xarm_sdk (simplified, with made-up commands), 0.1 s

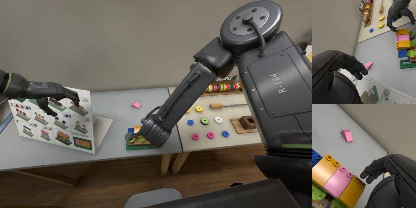R 379 -40 117, 0 -1 -100, 99 -13 0, 57, tips 12 4 104, 20 74 105, 5 74 105, -8 35 53, -18 34 47. L 424 238 269, 0 0 -100, -50 87 0, 54, tips 12 -6 104, 20 -73 105, 6 -73 105, -8 -34 55, -18 -33 50. Base. Head -10 50. Camera 129 -12 587, 63 -11 -77, -17 -98 0
right.set_servo_cartesian([378.9, -39.5, 116.7, -180.0, 0.7, 82.5])
right.set_gripper_position(603)
right.move_thumb(12.4, 4.1, 104.4)
right.move_index(19.7, 73.6, 105.3)
right.move_middle(5.0, 74.2, 105.5)
right.move_ring(-8.2, 34.6, 53.0)
right.move_little(-18.2, 33.6, 46.6)
left.set_servo_cartesian([423.7, 238.2, 268.6, 180.0, -0.1, -150.1])
left.set_gripper_position(567)
left.move_thumb(12.2, -6.3, 104.3)
left.move_index(19.5, -72.5, 105.4)
left.move_middle(5.7, -72.8, 105.3)
left.move_ring(-7.9, -34.1, 55.4)
left.move_little(-18.1, -32.8, 50.2)
base.move(0.0, 0.0, 0.0)
head.move(-10.0, 50.0)

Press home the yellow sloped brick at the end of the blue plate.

right.set_servo_cartesian([371.8, -38.1, 107.2, -180.0, 0.3, 82.5])
right.set_gripper_position(606)
right.move_thumb(12.5, 3.7, 104.4)
right.move_index(19.6, 73.7, 105.3)
right.move_middle(4.9, 74.4, 105.5)
right.move_ring(-8.2, 34.5, 54.4)
right.move_little(-18.2, 33.6, 47.6)
left.set_servo_cartesian([423.8, 238.4, 268.4, 180.0, -0.2, -150.1])
left.set_gripper_position(571)
left.move_thumb(12.3, -6.0, 104.3)
left.move_index(19.5, -72.7, 105.4)
left.move_middle(5.7, -73.0, 105.4)
left.move_ring(-7.9, -34.0, 55.1)
left.move_little(-18.0, -32.8, 50.3)
base.move(0.1, 0.0, 0.0)
